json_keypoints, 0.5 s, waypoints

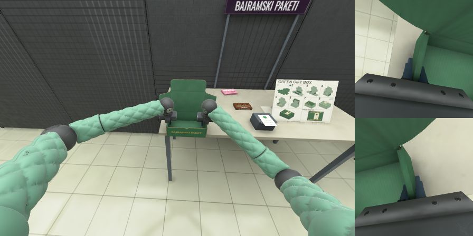R 827 -243 28, 33 -5 -94, -13 -99 0, 10. L 861 0 29, 34 -4 -94, -13 -99 -1, 9. Base. Camera 150 -8 643, 78 -6 -63, -7 -100 0
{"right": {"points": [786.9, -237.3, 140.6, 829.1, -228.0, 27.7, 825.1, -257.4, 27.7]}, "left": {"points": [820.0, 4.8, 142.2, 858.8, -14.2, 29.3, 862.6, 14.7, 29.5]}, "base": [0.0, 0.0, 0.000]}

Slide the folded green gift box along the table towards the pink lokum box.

{"right": {"points": [872.3, -248.5, 142.0, 914.5, -241.2, 29.1, 910.8, -267.8, 29.2]}, "left": {"points": [903.7, -7.0, 144.7, 942.9, -24.8, 32.0, 946.2, 0.0, 32.0]}, "base": [-0.2, 0.1, 0.001]}
